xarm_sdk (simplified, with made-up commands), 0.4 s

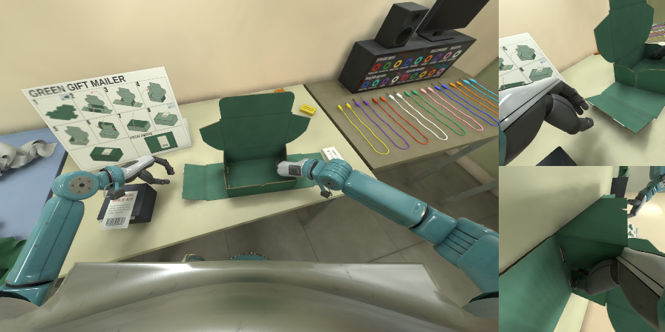R 494 -134 21, 76 -1 -65, -4 100 -6, 0, tips 14 39 124, 21 51 125, 5 51 124. L 410 280 65, 5 -45 -89, -97 19 -16, 18, tips 15 -30 124, 21 -63 125, 4 -63 126. Base. Head 0 57. Camera 132 1 564, 54 0 -84, 0 -100 0
right.set_servo_cartesian([494.0, -133.8, 21.0, -174.9, 48.9, -173.9])
right.set_gripper_position(0)
right.move_thumb(14.3, 38.8, 124.5)
right.move_index(21.3, 51.0, 125.5)
right.move_middle(4.9, 50.7, 123.8)
left.set_servo_cartesian([410.2, 280.2, 65.1, -170.1, -25.4, -105.4])
left.set_gripper_position(156)
left.move_thumb(14.8, -30.5, 124.4)
left.move_index(20.9, -62.9, 125.3)
left.move_middle(4.1, -63.3, 125.8)
base.move(0.0, 0.0, 0.0)
head.move(0.1, 57.3)

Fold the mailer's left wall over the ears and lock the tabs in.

right.set_servo_cartesian([491.7, -137.6, 11.9, -175.0, 53.4, -173.9])
right.move_thumb(18.8, 68.9, 110.4)
right.move_index(19.2, 32.0, 115.9)
right.move_middle(5.0, 44.1, 120.1)
left.set_servo_cartesian([414.4, 233.7, 28.3, -168.9, -27.9, -104.5])
left.move_thumb(14.8, -30.3, 124.0)
left.move_index(20.9, -63.1, 125.4)
left.move_middle(4.1, -63.2, 125.9)
